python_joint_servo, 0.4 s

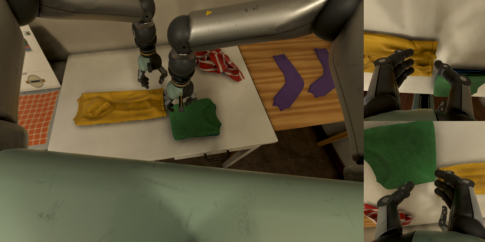R joints 97 5 -107 100 -70 2 83, 453 52 946, 4 6 -100, -21 98 5, 43, tips 0 -31 144, 23 30 146, 0 29 146, -23 30 147. L joints 99 24 -121 81 -68 16 -111, 575 180 918, -9 1 -100, 20 -98 -3, 43, tips 0 31 145, 23 -30 146, 0 -30 146, -23 -30 146. Torso joints 788. Base. Head 6 64. Camera 117 8 1492, 43 4 -90, 10 -100 0
right.servo_j([1.697, 0.091, -1.864, 1.748, -1.218, 0.028, 1.442])
right.gripper.move(0.043)
right.move_thumb(0.000, -0.031, 0.144)
right.move_index(0.023, 0.030, 0.146)
right.move_middle(0.000, 0.029, 0.146)
right.move_ring(-0.023, 0.030, 0.147)
left.servo_j([1.733, 0.411, -2.106, 1.418, -1.182, 0.280, -1.935])
left.gripper.move(0.043)
left.move_thumb(0.000, 0.031, 0.145)
left.move_index(0.023, -0.030, 0.146)
left.move_middle(0.000, -0.030, 0.146)
left.move_ring(-0.023, -0.030, 0.146)
torso.move(0.788)
base.move(0.000, 0.000, 0.000)
head.move(0.098, 1.122)

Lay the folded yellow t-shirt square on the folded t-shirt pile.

right.servo_j([1.658, -0.049, -1.855, 1.601, -1.205, 0.028, 1.430])
left.servo_j([1.702, 0.390, -2.115, 1.395, -1.167, 0.257, -1.924])
left.gripper.move(0.044)
left.move_middle(0.000, -0.031, 0.146)
left.move_ring(-0.023, -0.029, 0.146)
